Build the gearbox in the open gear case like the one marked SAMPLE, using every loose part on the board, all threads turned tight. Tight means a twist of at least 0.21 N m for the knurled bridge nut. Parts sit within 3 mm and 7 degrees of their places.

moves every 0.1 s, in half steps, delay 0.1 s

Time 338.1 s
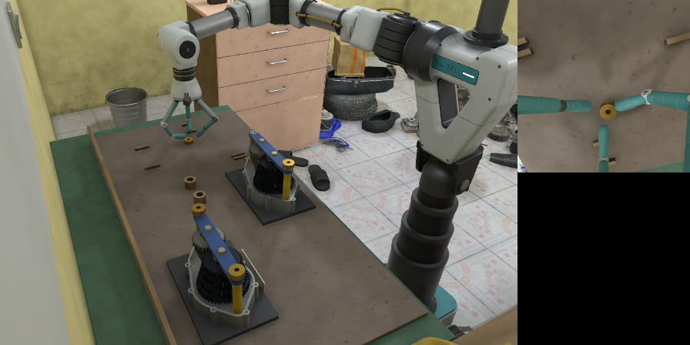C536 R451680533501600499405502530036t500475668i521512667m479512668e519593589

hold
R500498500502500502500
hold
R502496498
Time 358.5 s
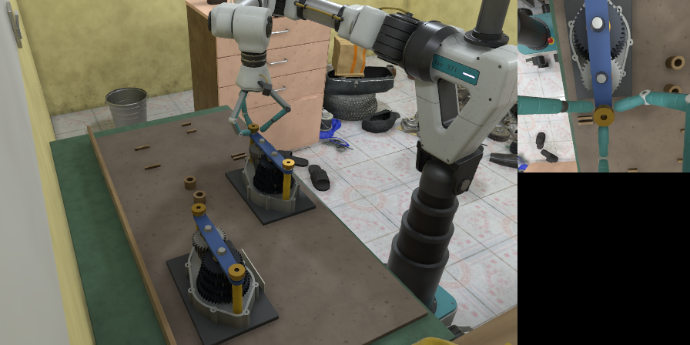C536 R500654497500600500401500490032t500478667i520511667m480511668e515585584

R504498498500362500500
R504496498500362500500
R502496498500386500500
R502498500500428500500
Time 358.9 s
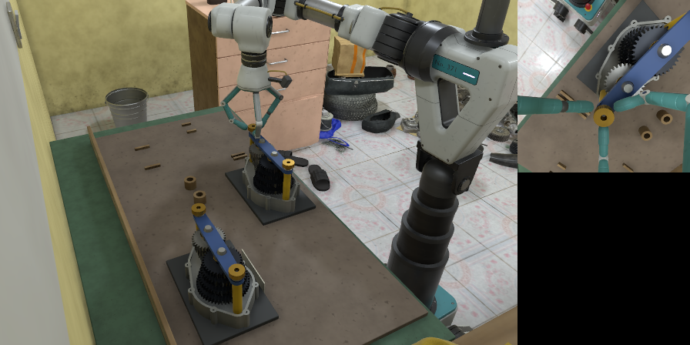C536 R500654497500600500439500421032t500478667i520511667m480511668e515585584

hold
hold
hold
hold
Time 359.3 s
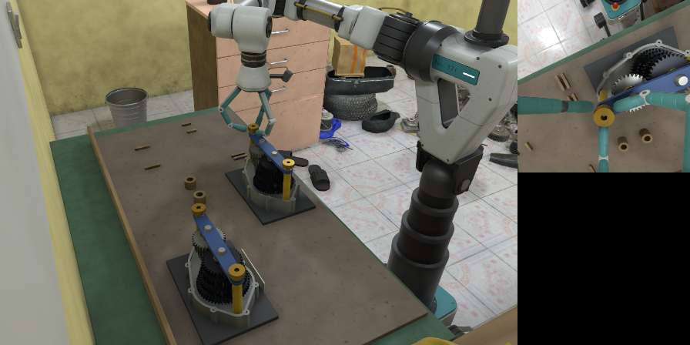C536 R500654497501600500457500410032t500478667i520511667m480511668e515586584

R502498498500502500500t500502501i498499501m503499500
R502498498500508500500t500504501i496498501m505498500
R504496498500526500500t500505500i496498500
R504496498500550500500t500503498i496498498m503498498
R504496498500582500500t500506496i493496496m507496496
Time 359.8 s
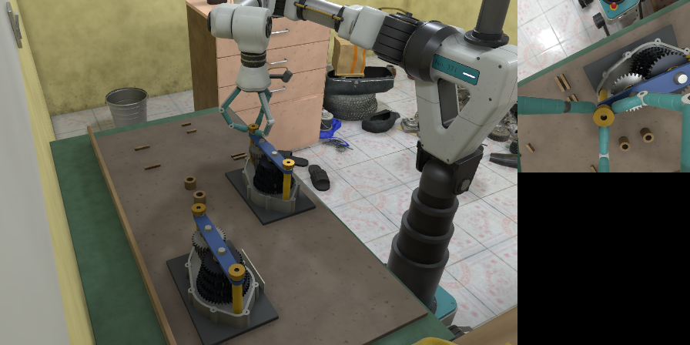C536 R500654497501600500450500413025t500481668i517509668m484510668e515586584

R502498498500610500500t500509495i489494494m511493494e506496504
R502498500500630500500t500509495m511493493
R504496500500638500500m510493494
R504496500500640500500t500508496m509493495
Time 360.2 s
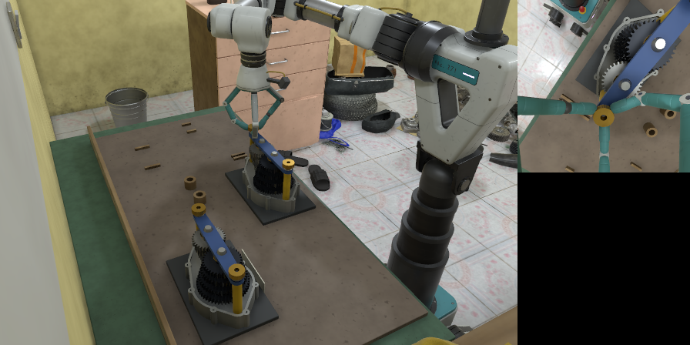C536 R500654497501600500408501460022t500483666i515508667m486510667e515585584

R504496498500638500500t500507497i491496495m508493495e506498506
R504496498500638500500
R504496498500640500500t500506497i491496496
R504496500500640500500
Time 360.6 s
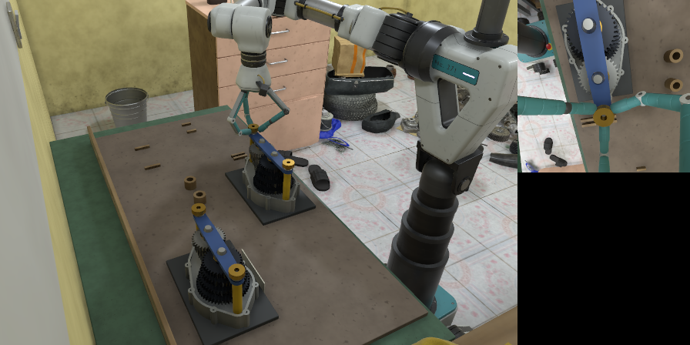C536 R500654497501600499408501539022t500483666i515508667m485509667e516585584

R504496500502640500500i492496496m508494496
R504496500502640500500e504496502
R504496498500640500500
R504496498500640502500
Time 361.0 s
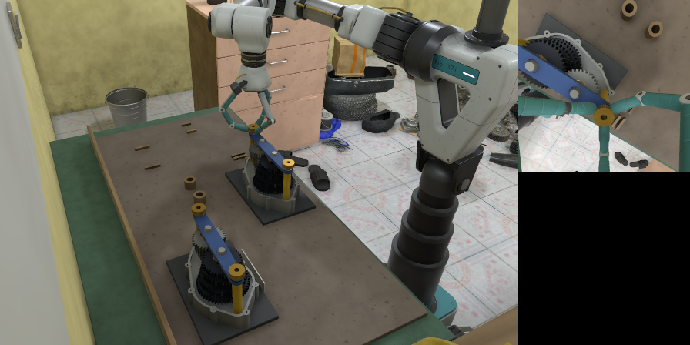C536 R500654497500600500465500594022t500483666i515508667m485509667e516584584

R504496498500638502500
R504496498500638500500e504500504
R504496498500638500500
R504496498500640500500
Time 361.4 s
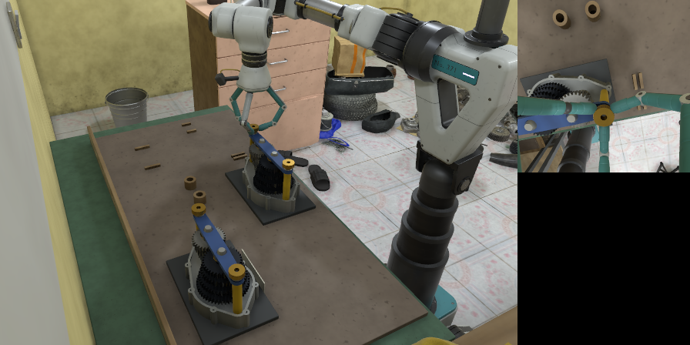C536 R500654497500600500544500590022t500483666i516508667m485509667e516584584

R504496498500640500500e504496502
R504496498500640500500
R504496498500640500500
R504496498502640500500t500506497i491498496m507493495
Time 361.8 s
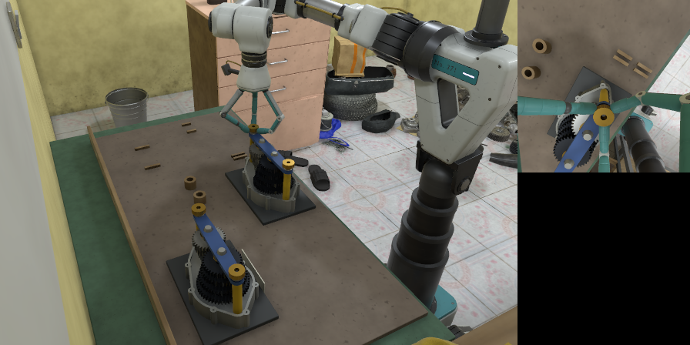C536 R500654497500600500592500540022t500482666i516508667m485509667e516583584

R502496498502640500500e502498504
R502496498502640500500
R504494498500638500500
R504496498500638500500e506496506
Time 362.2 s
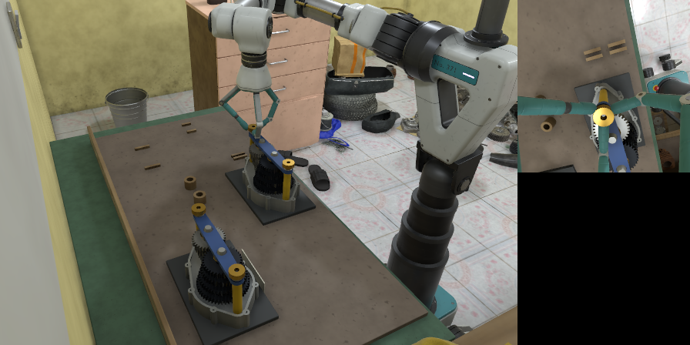C536 R500654497500600501587500451022t500482666i515509667m485508667e515583584

R502496498500640500500
R502494498500640500500
R502494498500632500500
R502496500500594500500i492496496m509494494
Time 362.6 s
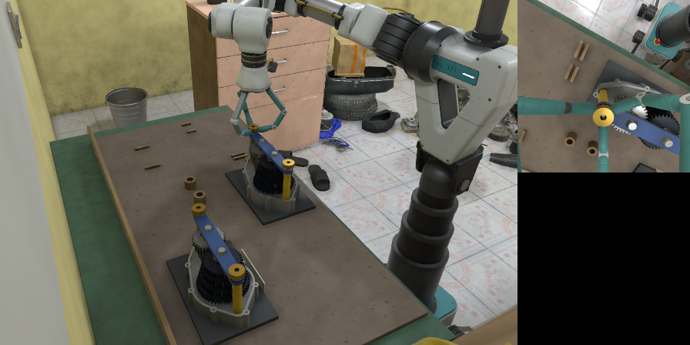C536 R500654497501600500525500403022t500482666i515509667m485508667e516582584

hold
R504496500500518500500
hold
hold
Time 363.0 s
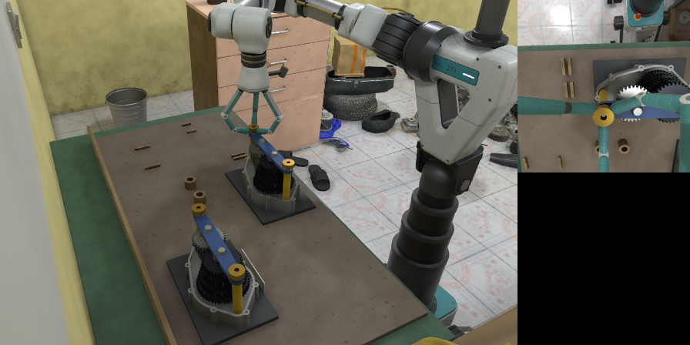C536 R500654497501600500494500400022t500482666i515509667m485509667e516583584

hold
R504496498502498500500t500503499i496498498m504497497
R502496498500492500500t500499500i500500501m501500500
R502496498500474502500i501500500m499500500
R502498500500450502500t500499500i501501500m499501500
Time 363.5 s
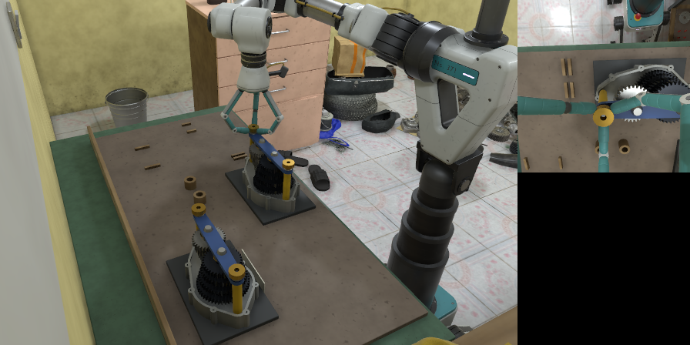C536 R500654497501600500496500400024t500481667i516509668m484509667e516583584

R504498500500418502500t500498499i502501499m498501499e504500502
R504498500500390500500t500497500m498502500
R504498498500370500500i502501500
R504498498500364500500t500499500i502501500m498501500
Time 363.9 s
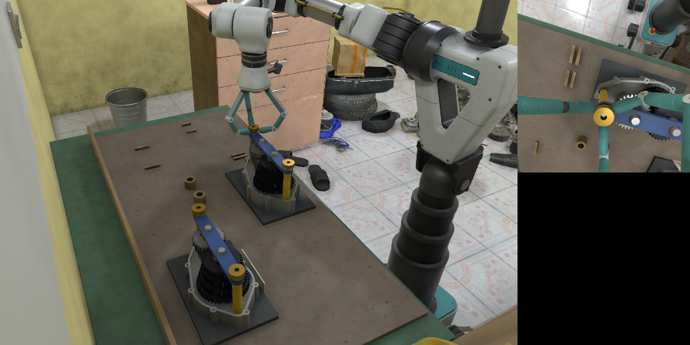C536 R500654497500600500543500410029t500478666i518510667m482511667e516583584

R502498498500362500500e502506502
R502498498500360500500t500500501m499500500
R502498500500360502500
R504496500500360502500e506502506
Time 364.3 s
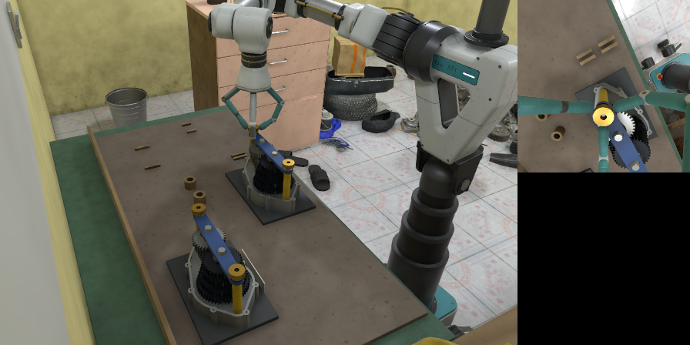C536 R500654497500600500595500469032t500478667i519511667m480511667e515583584

R504496500500362502500
R504496500500362500500t500499500
R502498498500360500500
R502498500500360500500
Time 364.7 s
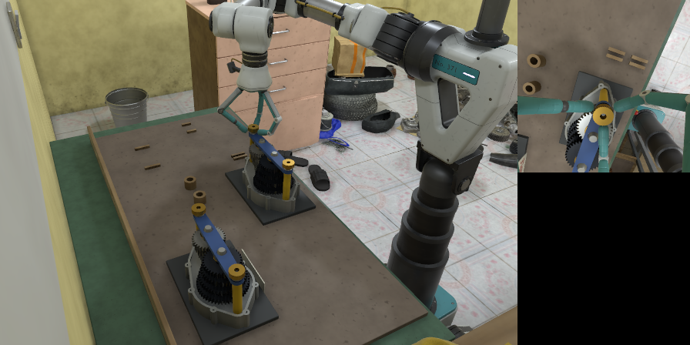C536 R500654497500600500588500548032t500477668i519511667m480511667e516584584

R502498500500360502500e506504506
R504498500500362502500
R502498498500362500500
R502498498500362500500
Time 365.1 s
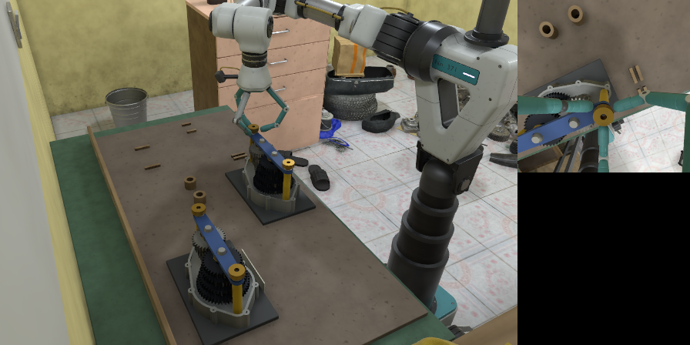C536 R500654497500600500525501597033t500477668i519511667m480511667e516584584

R502498498500360500500
R504496500500360500500e506500506
R504496500500360500500
R502496498500360500500
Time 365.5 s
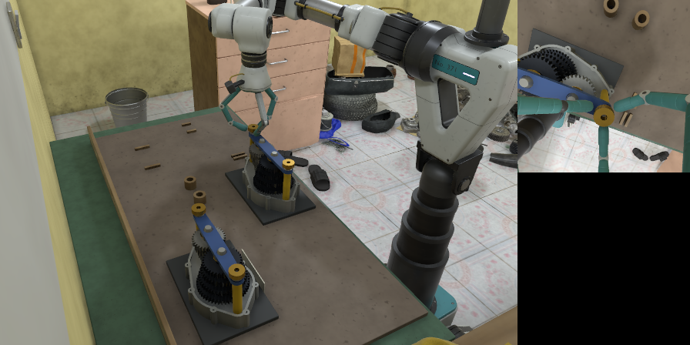C536 R500654497500600500447500585033t500477668i519511667m480511667e516584584

R502498498500360500500
R502498498500362500500
R504498500500362500500e504502504
R502498500500362500500
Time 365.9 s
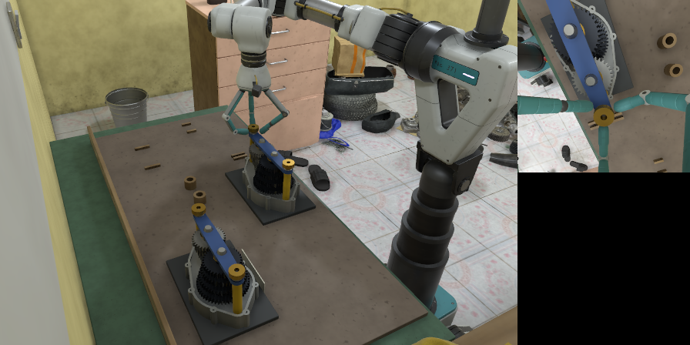C536 R500654497501600500402501520033t500477668i519511667m480511667e515585584

R502498498500360500500
R502498498500360500500
R502498498500360500500
R504496498500368500500e504502506
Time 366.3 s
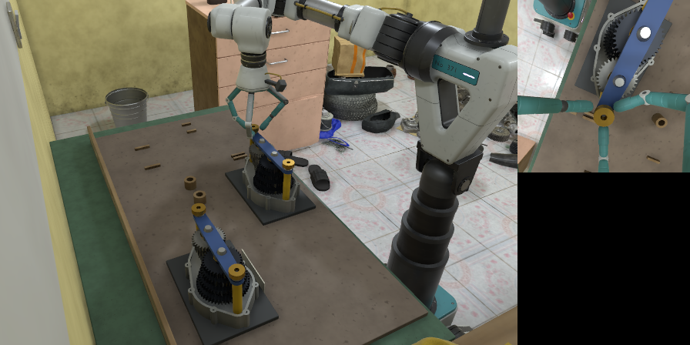C536 R500654497501600500418501442033t500477668i519511667m480511667e515586584

R504498500500406500500
hold
R504498498500482500500
hold
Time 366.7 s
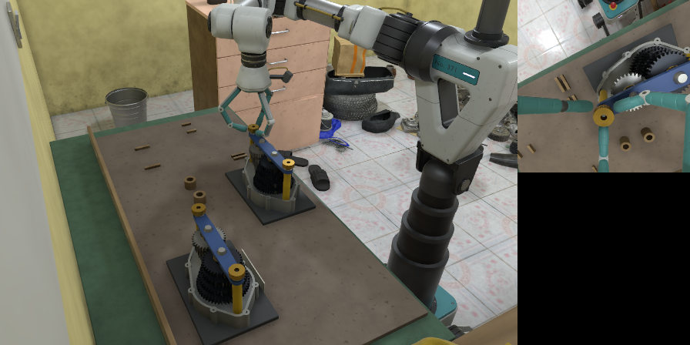C536 R500654497501600500457501410033t500477668i519511667m480511667e515585584

hold
hold
R502498500500504500500t500505500i496498501m504498501
R502498500500508500500
R502498500500526500500t500505500i496498500m504498500
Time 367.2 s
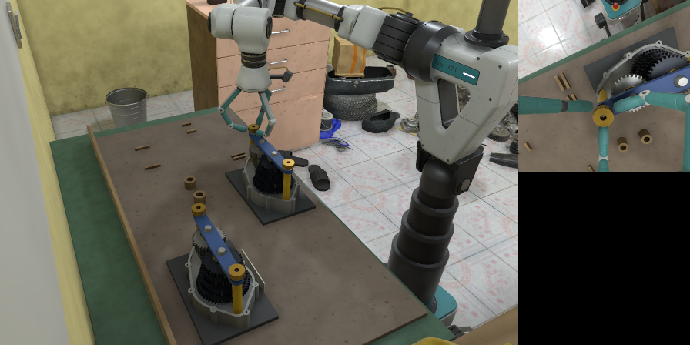C536 R500654497501600500457501410028t500480668i518510668m482510668e515585584

R502496500500550500500t500503498i497498498m504498498
R502498500500584500500t500506496i493496495m507495495
R502498498500612502500t500508495i489494494m510493494
R504496498500630502500e506498504
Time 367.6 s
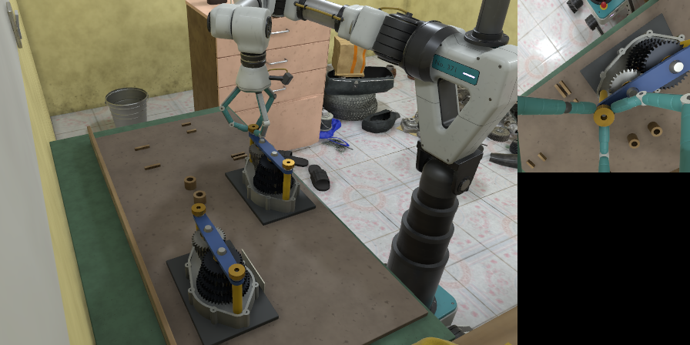C536 R500654497501600500430501429023t500482666i516508667m485509667e515586584

R504496498500636500500t500508496
R504496498500638500500i490496495
R504496500500640500500t500507496
R504496500500640500500i491496496m508495496e506500504
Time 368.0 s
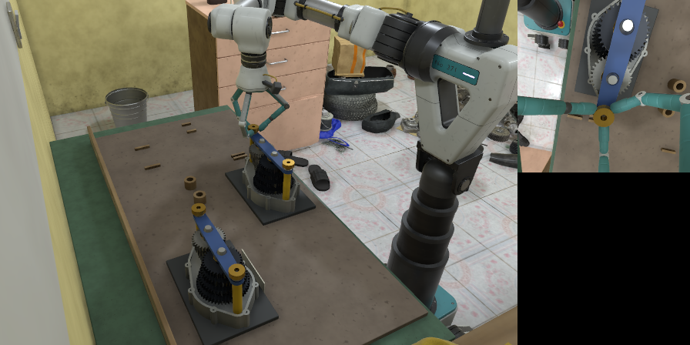C536 R500654497501600500400501499022t500483666i515508667m485509667e515585584

R504496500500640500500
R504494500500638500500t500506497m507495496
R504496500500640500500e506498504
R504496500500640500500
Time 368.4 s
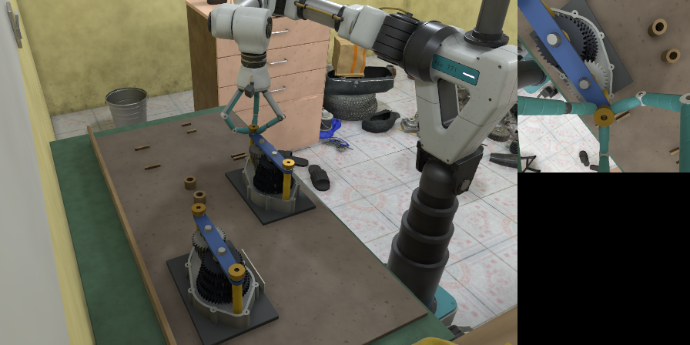C536 R500654497501600500431501572022t500483666i515508667m485509667e515585584

R504496498500640502500i491497495
R504496500500640502500
R504496500500638500500e504500502
R504494500500640500500
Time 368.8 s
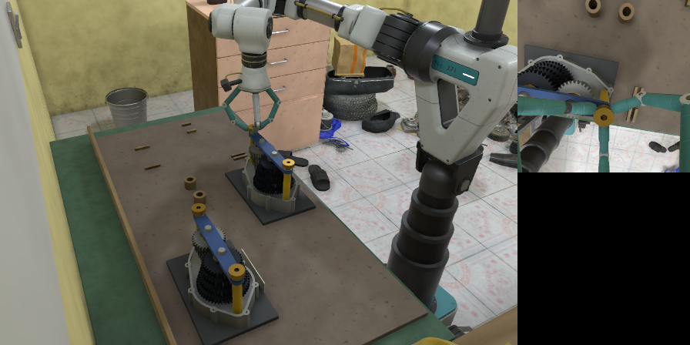C536 R500654497500600500505500600022t500483666i515509667m485509667e516585584

R504494498500640500500
R504494498500640500500e504496504
R504496498500638500500
R504494498500640500500
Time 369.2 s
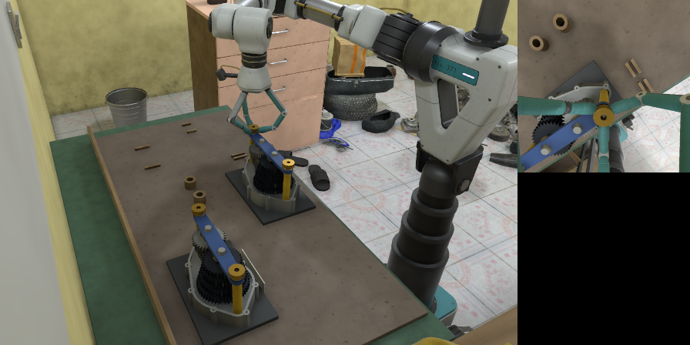C536 R500654497500600500576500565022t500483666i515509667m485509667e516584584

R504496498500640502500
R504494498500640500500e504500504
R504494498500638500500
R504494498500640500500
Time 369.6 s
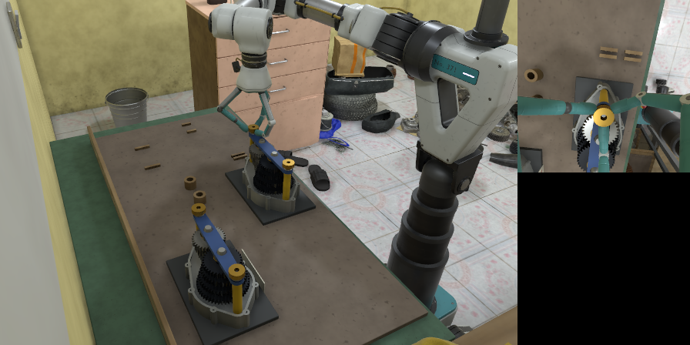C536 R500654497500600500599500489022t500483666i515509667m485509667e516583584

R504496498502640500500e502496502
R504494498502640500500
R504494498500640500500
R504494498500640500500
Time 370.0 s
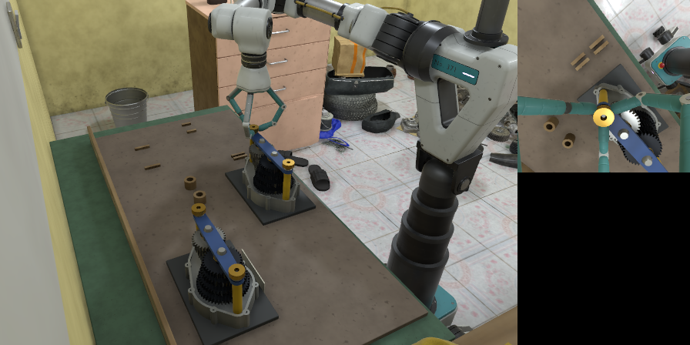C536 R500654497500600501561500420022t500483666i515509667m485509667e515583584

R502494498500632500500e506496506
R502494498500594500500
hold
hold
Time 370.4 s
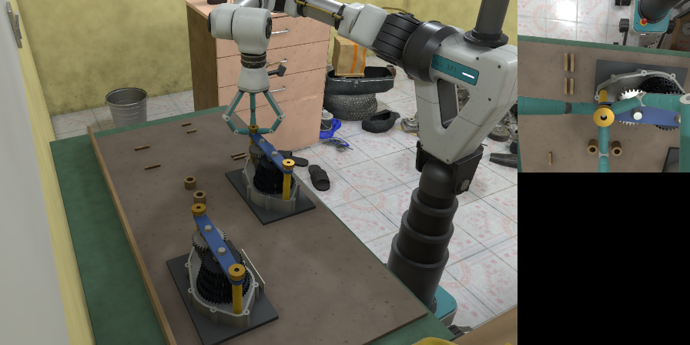C536 R500654497501600500497500400022t500482666i515509667m485509667e516582584

hold
R504494498502502500500
hold
hold
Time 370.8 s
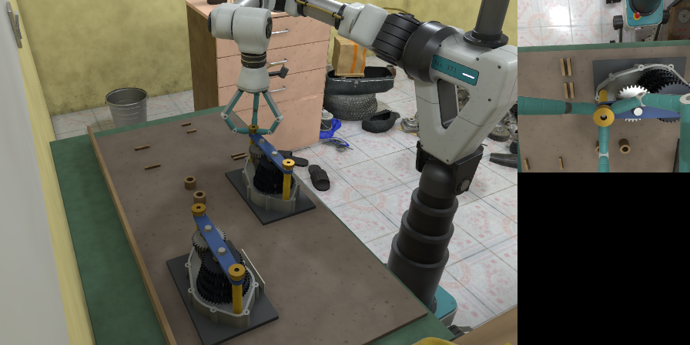C536 R500654497500600500493500400022t500483666i515509667m485509667e516582584

hold
R502496498500498500500t500503499i496498498m504497498
R502496498500492500500t500499500i499500500m501500500
R504496498500474500500i501500500m499500500
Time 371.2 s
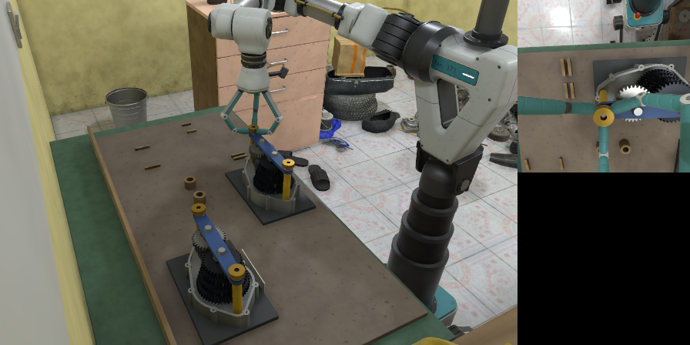C536 R500654497501600500494500400023t500482667i516509667m484509667e516582584

R504498500500450500500t500499500i501501500m499501500
R504498500500416500500t500499499i502501499m498501499
R502498500500388500500t500498499i502502499m498502499
R502498498500370502500t500497500i502501500e504506506
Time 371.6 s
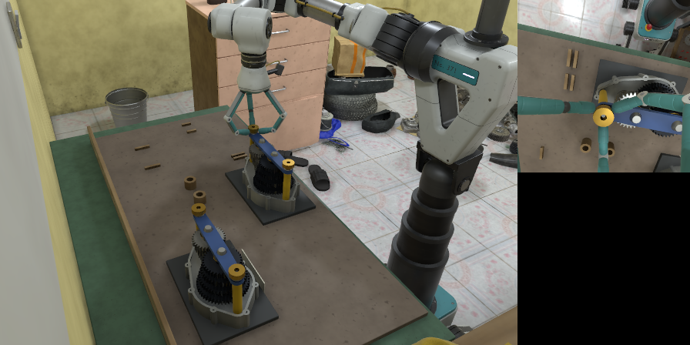C536 R500654497501600500535500406028t500480666i518510667m482510667e515583584

R502498498500364502500t500498500i502501500
R504498498500362502500t500499501m499501501
R504498500500360500500i501500501
R502498500500360500500e505504508
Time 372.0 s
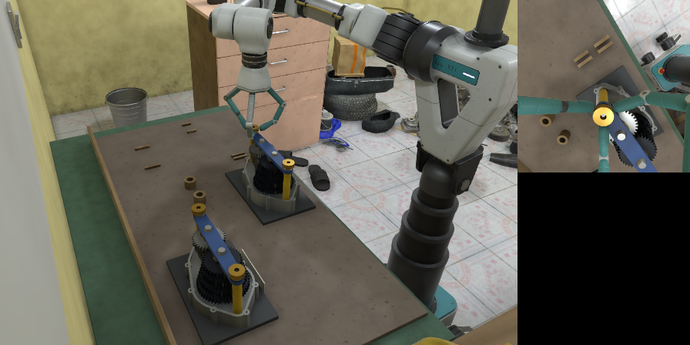C536 R500654497500600500591500460032t500477667i519511667m481511667e515583584

R502498500500360500500
R504496500500362500500
R504498498500362500500
R502498500500360502500e506506506
